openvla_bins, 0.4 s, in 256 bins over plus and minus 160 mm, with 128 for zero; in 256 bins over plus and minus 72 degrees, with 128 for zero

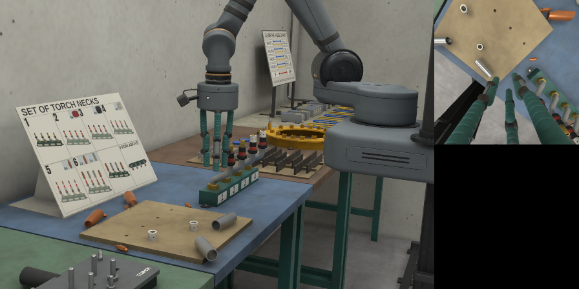R -3 46 1425, -3 98 22, -88 -13 45, 36. Base. Camera 475, 3 -98 -21

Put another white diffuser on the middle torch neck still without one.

104 176 81 128 125 127 71 128 128 128
